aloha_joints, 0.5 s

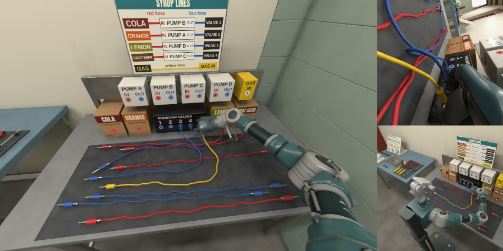R joints 60 42 -64 70 112 -47 -99, 683 -134 38, 55 17 -82, -8 99 16, 5, tips 19 32 107, 18 59 108, 7 46 62, -11 43 55, -22 42 51. Torso joints 596. Base. Head -6 41. Camera 137 -11 565, 75 -8 -66, -10 -99 0
[1.051, 0.733, -1.111, 1.224, 1.950, -0.825, -1.728, 0.05, 0.019, 0.032, 0.107, 0.018, 0.059, 0.108, 0.007, 0.046, 0.062, -0.011, 0.043, 0.055, -0.022, 0.042, 0.051, 0.596, 0.000, 0.000, 0.000, -0.104, 0.716]

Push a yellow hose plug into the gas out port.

[1.055, 0.704, -1.105, 1.185, 1.947, -0.827, -1.747, 0.00, 0.020, 0.043, 0.102, 0.021, 0.047, 0.100, 0.007, 0.046, 0.063, -0.010, 0.044, 0.055, -0.022, 0.042, 0.051, 0.596, 0.000, 0.000, 0.000, -0.104, 0.717]
